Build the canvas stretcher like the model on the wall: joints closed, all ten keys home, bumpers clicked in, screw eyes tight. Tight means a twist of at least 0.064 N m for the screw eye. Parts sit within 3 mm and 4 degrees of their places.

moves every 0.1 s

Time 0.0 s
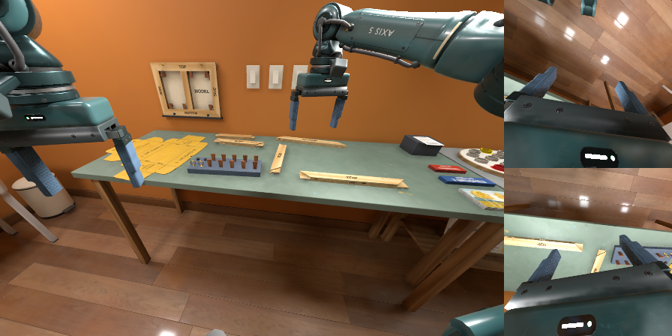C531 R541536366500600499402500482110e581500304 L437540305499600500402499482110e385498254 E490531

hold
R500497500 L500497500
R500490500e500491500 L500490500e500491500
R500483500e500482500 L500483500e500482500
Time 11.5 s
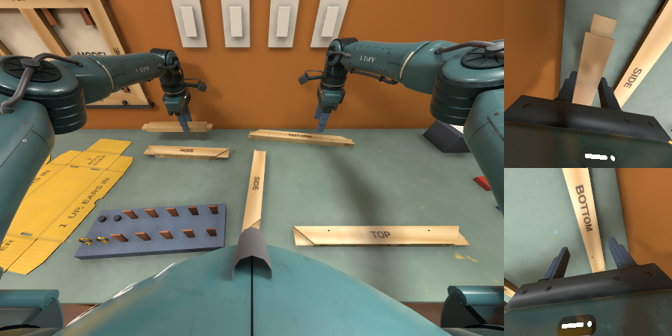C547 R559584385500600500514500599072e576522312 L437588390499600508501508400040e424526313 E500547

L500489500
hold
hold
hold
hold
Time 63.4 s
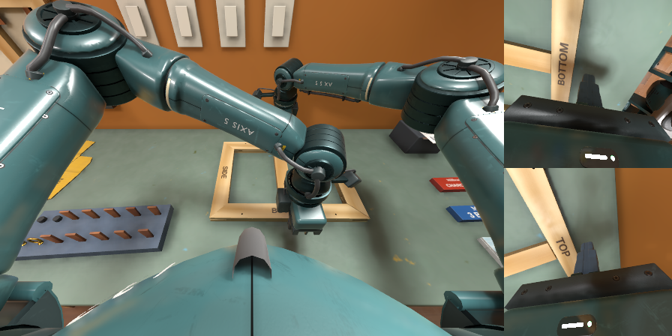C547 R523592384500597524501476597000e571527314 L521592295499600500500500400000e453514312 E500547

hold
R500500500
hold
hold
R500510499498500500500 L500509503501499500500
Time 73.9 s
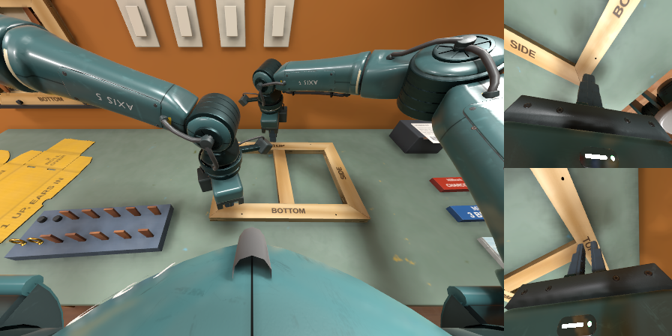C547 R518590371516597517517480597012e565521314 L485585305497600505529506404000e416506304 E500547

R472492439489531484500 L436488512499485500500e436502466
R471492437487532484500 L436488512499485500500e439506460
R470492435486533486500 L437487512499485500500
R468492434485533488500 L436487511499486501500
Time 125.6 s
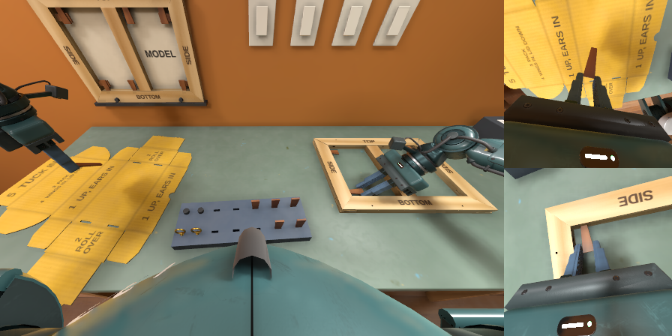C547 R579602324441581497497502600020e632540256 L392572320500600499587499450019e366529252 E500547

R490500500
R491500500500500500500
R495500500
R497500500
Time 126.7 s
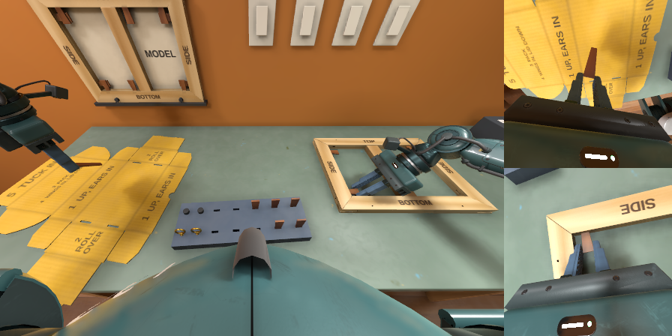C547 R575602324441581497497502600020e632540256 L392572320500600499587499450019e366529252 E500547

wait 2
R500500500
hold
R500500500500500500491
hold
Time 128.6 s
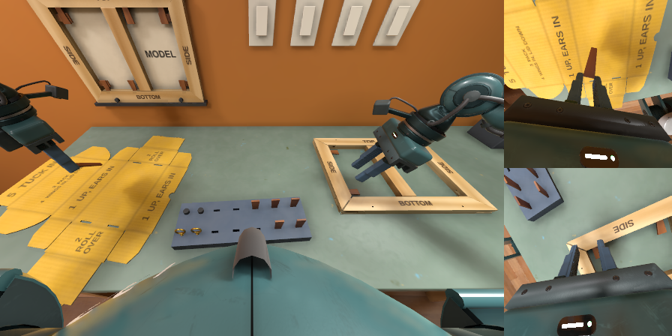C547 R563580322466594506524502597034e631533262 L392572320500600499587499450019e366529252 E500547

R461501493492526476500
R461501492489527477500e458473566
R460500490487527478500e447472565
R460498489485526479500e440476559
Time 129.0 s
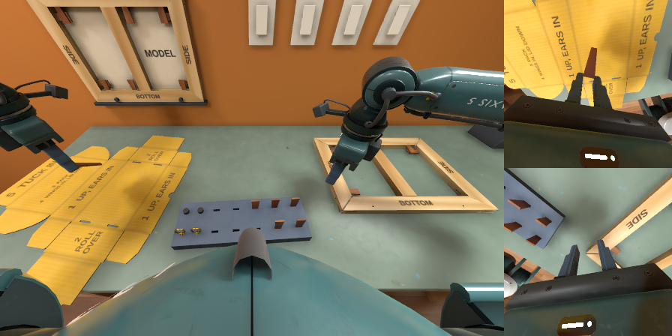C547 R547580319501600497558501582034e614522288 L392572320500600499587499450019e366529252 E500547

R458498488483526481500e436484551
R457498487481526483500e436491542
R456498486479525484500
R455497486478525486500
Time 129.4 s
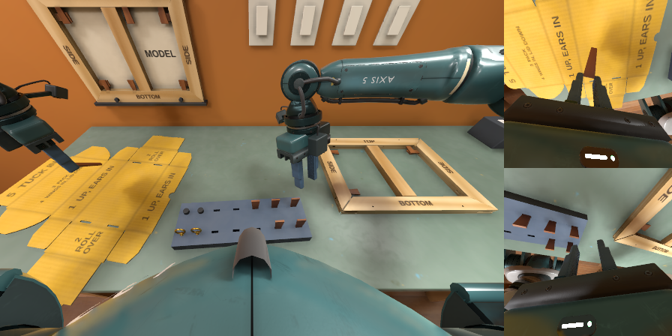C547 R529579314521592466584501555034e588518307 L392572320500600499587499450019e366529252 E500547

R454497485477525489500
R453496486476525491500
R454498487476524493500
R457502489477522495500
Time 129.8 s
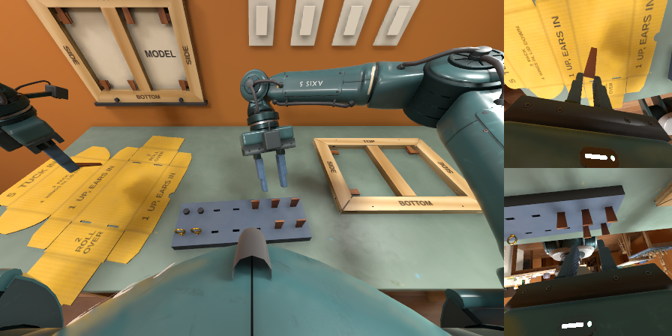C547 R512577308517574435597500526034e568525314 L392572320500600499587499450019e366529252 E500547

R471511493484515498500
R485517496492508500500
R495512498
R499505500500501500500
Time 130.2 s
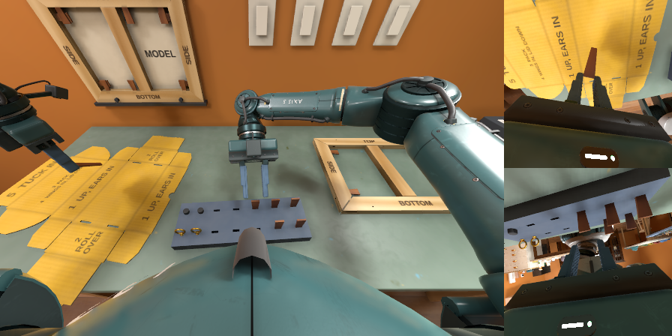C547 R501582306506558419600500507034e563533315 L392572320500600499587499450019e366529252 E500547

hold
hold
R500500500
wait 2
R500508500499500500495
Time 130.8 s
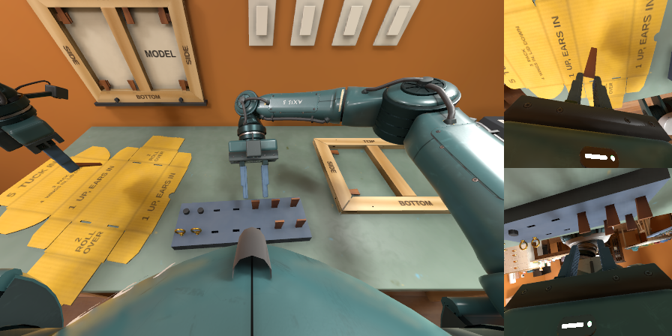C547 R501583306505559419600500507034e563533315 L392572320500600499587499450019e366529252 E500547

R500516500
R500519500
R500516501
R500510500
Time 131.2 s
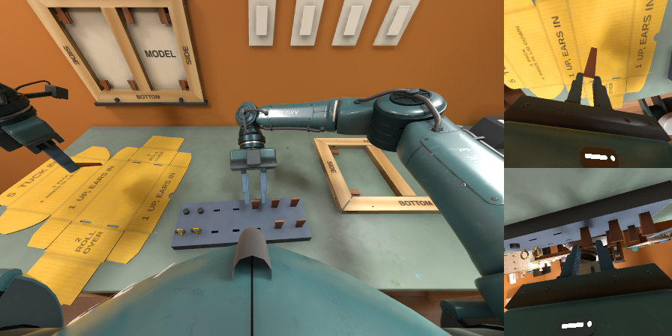C547 R501590306505558419600500507029e562537316 L392572320500600499587499450019e366529252 E500547

hold
hold
R500500500500500500471
hold
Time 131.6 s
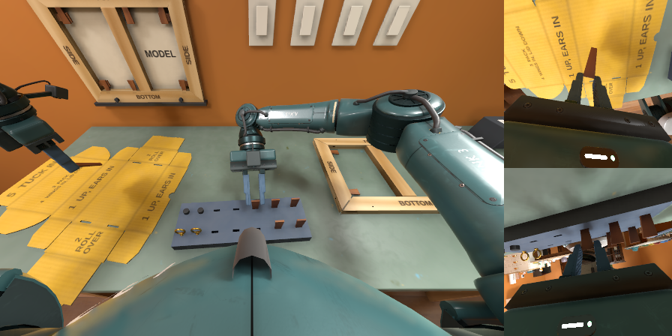C547 R501590306505558419600500507021e562538316 L392572320500600499587499450019e366529252 E500547

hold
hold
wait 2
R500489500
R500478500
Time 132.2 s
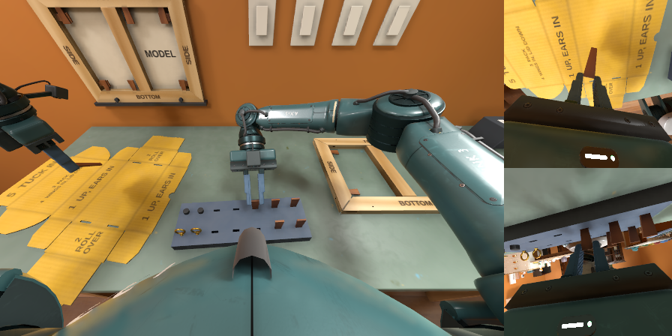C547 R501589306505558419600500507019e562537315 L392572320500600499587499450019e366529252 E500547

R501468501
R504465501501500500500e507478498
R510465504503501500500e513474496
R517468507506501501500
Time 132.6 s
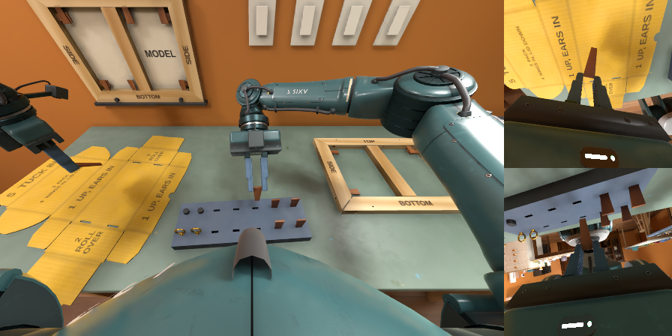C547 R502577306505559420600500506019e566528315 L392572320500600499587499450019e366529252 E500547

R530477512511500501500
R543487517516500501500
R553499522520501501500
R558507524522501501500
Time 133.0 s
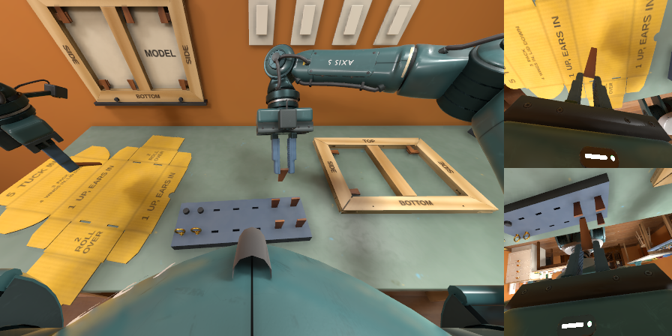C547 R519568313503576435600501505019e582519309 L392572320500600499587499450019e366529252 E500547

R559511525522501501500
R559511526522500500500
R560511526523500500500e546496468
R560510526523501501500
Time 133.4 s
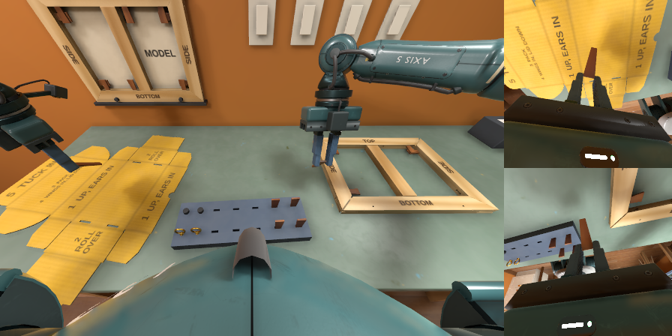C547 R544573324501593462600500504019e603517298 L392572320500600499587499450019e366529252 E500547

R560510526523501501500
R559510526523501500500
R559509526523501500500
R559508526522501500500
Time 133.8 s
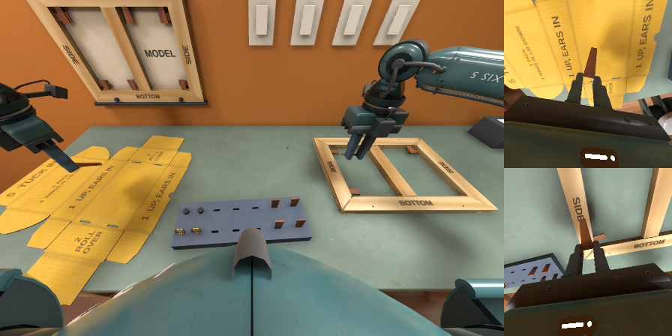C547 R569577335499600495600501503019e620521281 L392572320500600499587499450019e366529252 E500547

R560508526522501500500
R560508526523501500500e522515460
R560507526523501500500
R559507526523501500500
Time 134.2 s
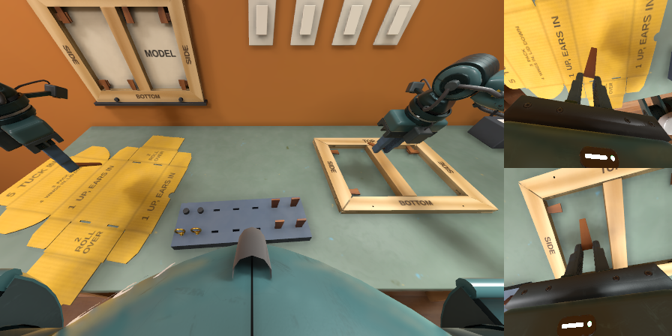C547 R594581346499596527600501502019e629528264 L392572320500600499587499450019e366529252 E500547

R558509526522501500500
R555512524521501500500
R544521519517501500500
R531530513512501500500
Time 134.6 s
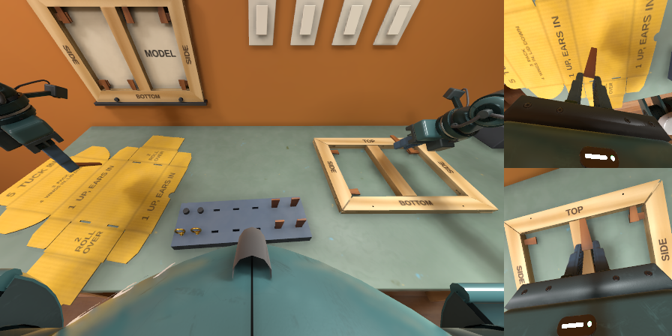C547 R615585355499586551600500501019e633535253 L392572320500600499587499450019e366529252 E500547

R516532508507500500500
R506527504503500500500
R500516501
R499506500
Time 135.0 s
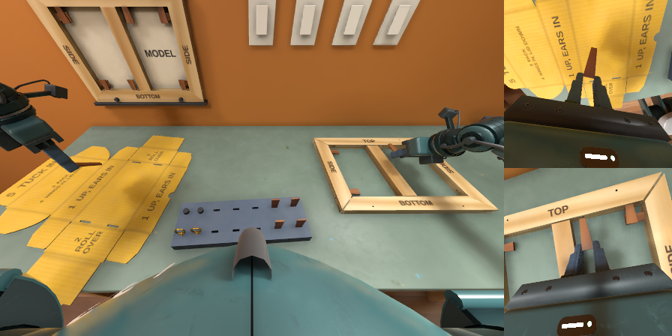C547 R621597357500581559600500500019e633537252 L392572320500600499587499450019e366529252 E500547

hold
hold
hold
R498506503499499500509
R496512505498498501500
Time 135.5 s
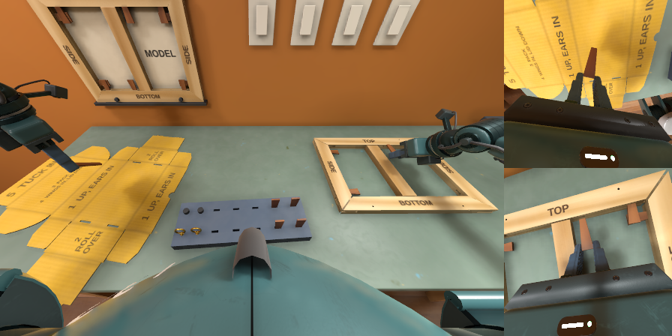C547 R621599358499581558600500501020e633537253 L392572320500600499587499450019e366529252 E500547

R496515506
R499511505500499500500
R500507506500499500509
R500503507
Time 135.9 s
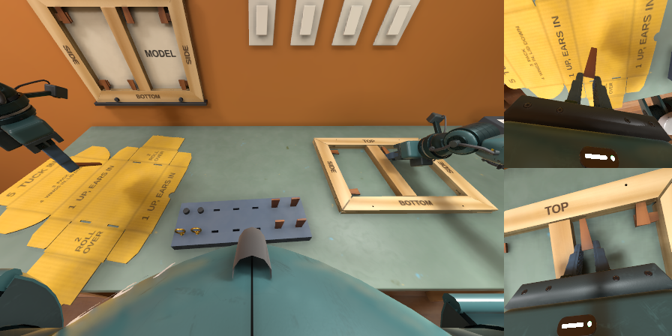C547 R620602360498582557600501503020e632537257 L392572320500600499587499450019e366529252 E500547

R500502508
R500502507e497497508
R500502505e497497506
Re499498503
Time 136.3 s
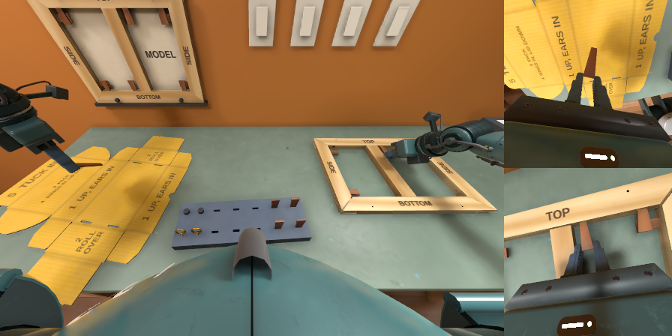C547 R620603363498582557600501503020e631536260 L392572320500600499587499450019e366529252 E500547

hold
hold
hold
R501501504
R501500508
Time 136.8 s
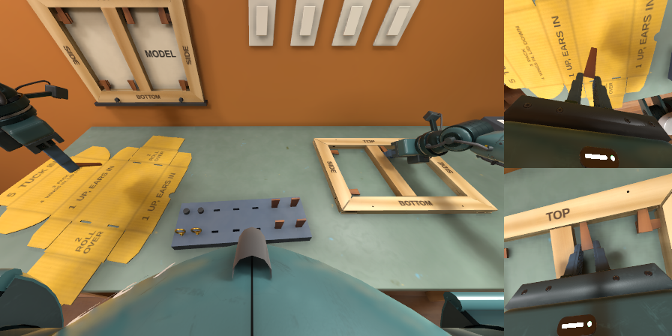C547 R620603364498582557600501503020e631536261 L392572320500600499587499450019e366529252 E500547

R501500509
R500500506
R500500503
hold
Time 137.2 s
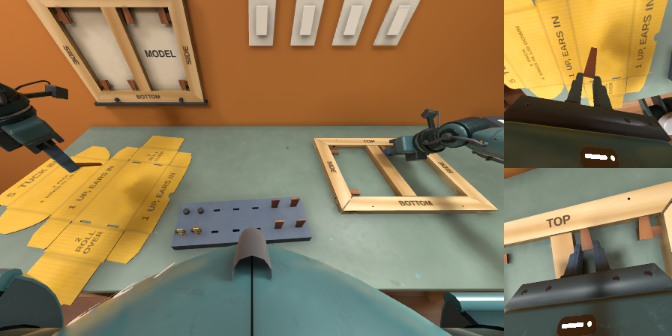C547 R620603366498582557600501503020e630536263 L392572320500600499587499450019e366529252 E500547

hold
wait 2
R500500500500500500490
R500500500500500500510
hold
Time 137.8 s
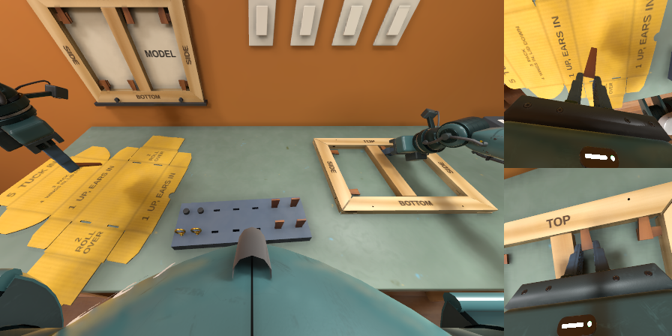C547 R620603366498582557600501503020e630536263 L392572320500600499587499450019e366529252 E500547

hold
hold
hold
R499500500500500500491
hold
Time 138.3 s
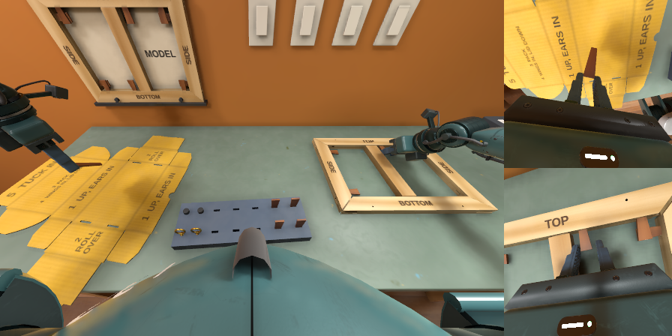C547 R620603366498582557600501503028e630536263 L392572320500600499587499450019e366529252 E500547

R500500500
hold
hold
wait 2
R500489500
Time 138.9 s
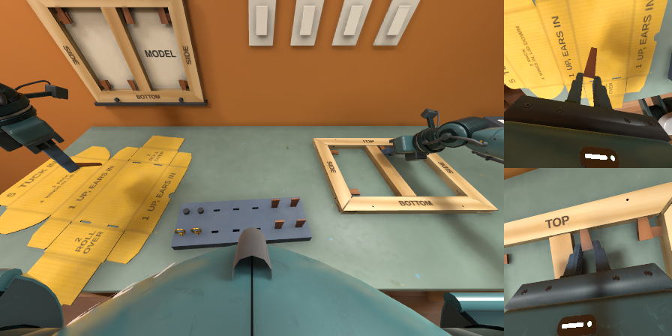C547 R620603366498582557600501503021e630536263 L392572320500600499587499450019e366529252 E500547

R500478500
R500467500
R499464499
R495463496498500500500
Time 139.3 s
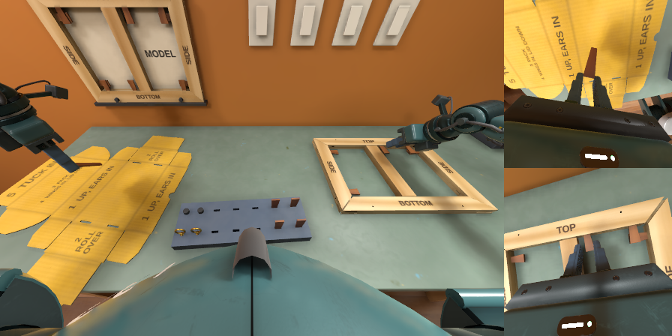C547 R620591366498582557600501503021e631534261 L392572320500600499587499450019e366529252 E500547

R487467491494500500513
R473476483488500500500
R459487474483500499500e496488509
R450496467479500499500e493486516
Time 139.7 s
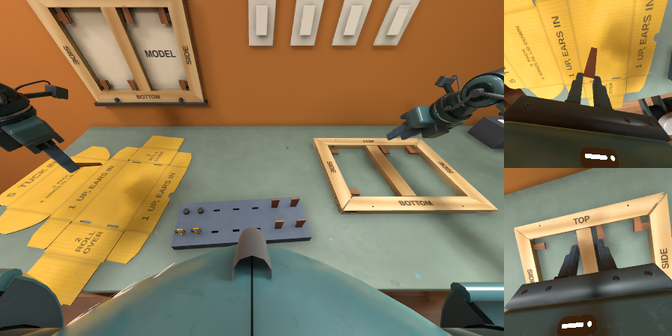C547 R610580359498590544600501503034e630530262 L392572320500600499587499450019e366529252 E500547

R446500463477499499500e491485520
R444502462476499499500e488486525
R443503461476499499500e485486528
R443503461476499500500e482488531
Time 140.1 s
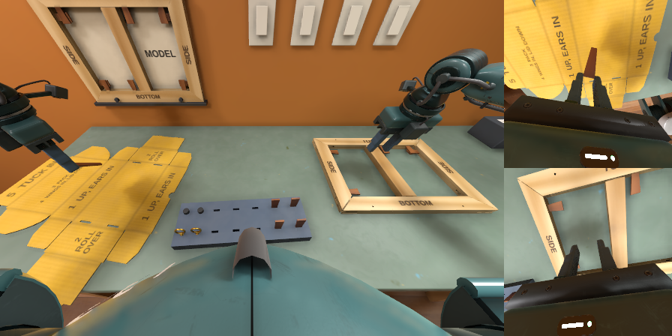C547 R587580343499599513600500504034e626524271 L392572320500600499587499450019e366529252 E500547

R443501461476500500500e479486532
R443501461476500499500
R444500461475499499500
R443500461475499499500
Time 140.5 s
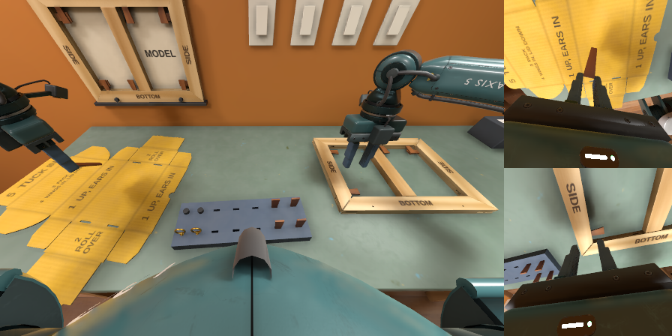C547 R564580327501598479600500505034e616520285 L392572320500600499587499450019e366529252 E500547

R443499462476499499500
R443499462476500499500
R443498462476500500500e461502532
R444497462476499500500
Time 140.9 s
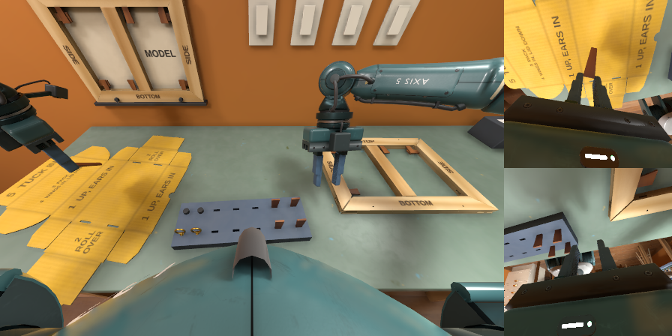C547 R540579311503585447600500506034e601520300 L392572320500600499587499450019e366529252 E500547

R445497463477500499500
R447499465478500499500
R453503469480500499500
R468511480486500500500
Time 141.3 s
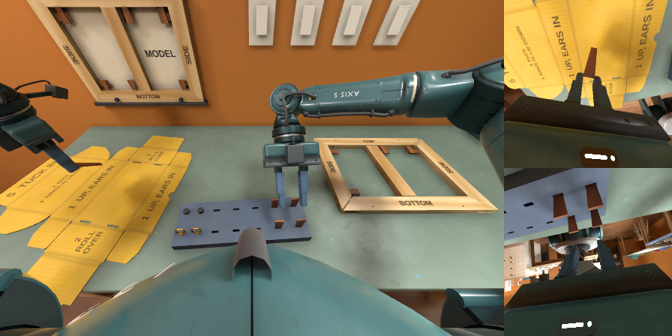C547 R521578298505566425600500507034e583525310 L392572320500600499587499450019e366529252 E500547

R484517490493500500500
R495514497
hold
hold
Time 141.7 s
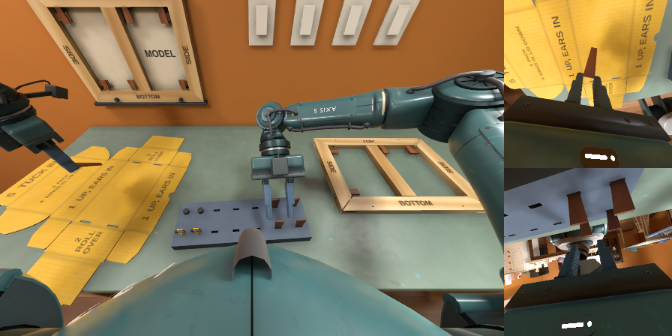C547 R514584294506559419600500507034e579530312 L392572320500600499587499450019e366529252 E500547

hold
hold
R500500500
R500501500500500500495
R501507501499501501500
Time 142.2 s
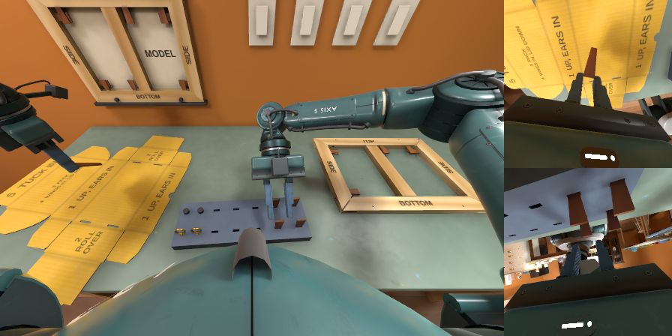C547 R514584294505559419600500507029e579530312 L392572320500600499587499450019e366529252 E500547

R501514501
R501518501
R500516500
R500509500
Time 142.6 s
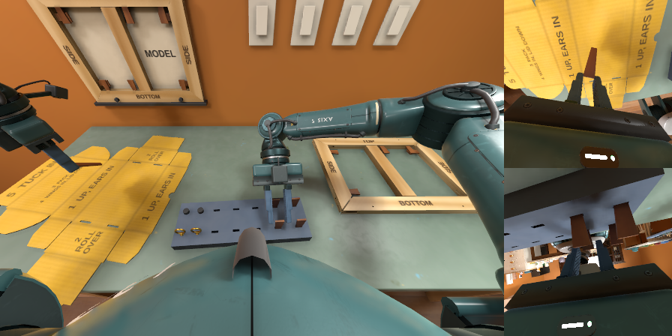C547 R515590294504558419600501506029e579534312 L392572320500600499587499450019e366529252 E500547

hold
hold
R500500500500500500471
hold
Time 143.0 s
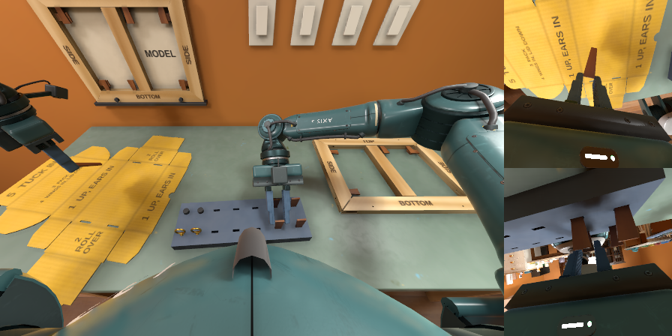C547 R515591294504558419600501506021e579534312 L392572320500600499587499450019e366529252 E500547

hold
hold
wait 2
R500489500
R500477500
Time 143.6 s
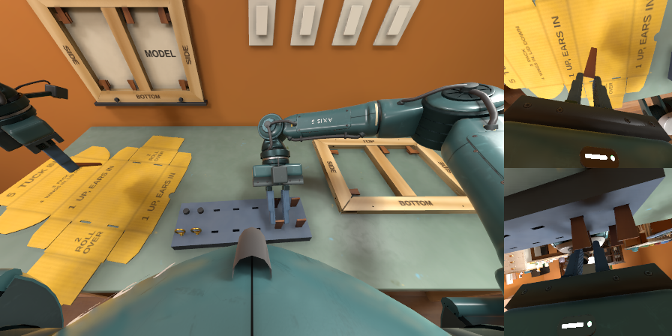C547 R515589294504558419600501506019e579534312 L392572320500600499587499450019e366529252 E500547

R502468500501501500500e507479496
R505464501501502500500
R510464503504505500500
R518469505507508500500
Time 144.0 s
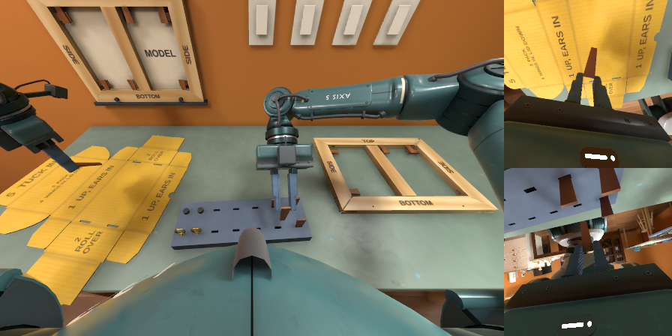C547 R517575295502561421600501503019e584525310 L392572320500600499587499450019e366529252 E500547

R532480510513514500500
R544490514518519499500
R554501518522523496500
R559508520523524494500
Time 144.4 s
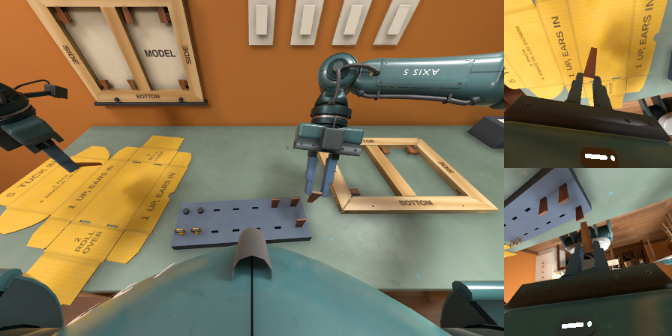C547 R534570300485578439597501477019e606518295 L392572320500600499587499450019e366529252 E500547

R562512521523525491500e551500443
R564512521523526489500e542504443
R565512521522526487500
R566511520520525485500
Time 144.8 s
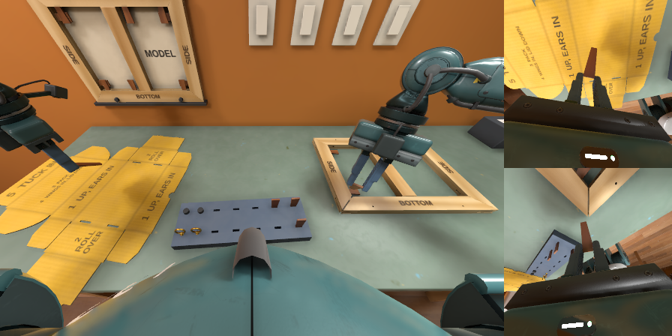C547 R560575309481595475582501443019e625520271 L392572320500600499587499450019e366529252 E500547

R568511520518526483500
R569510520517526481500
R570509519515526479500
R570508518514526477500
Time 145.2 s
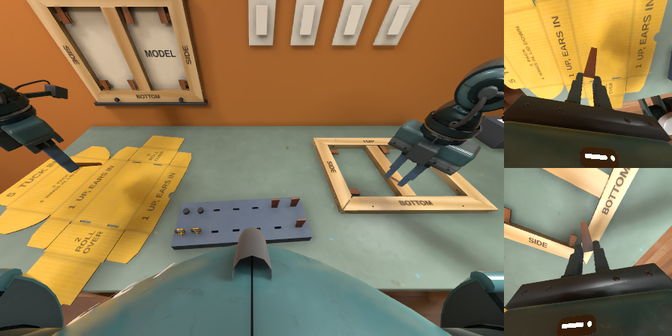C547 R588579317503600503556501417019e632528255 L392572320500600499587499450019e366529252 E500547

R571508517512526476500
R571508515509526476500
R570509514506526476500e499498504
R566512513504525476500e497494513
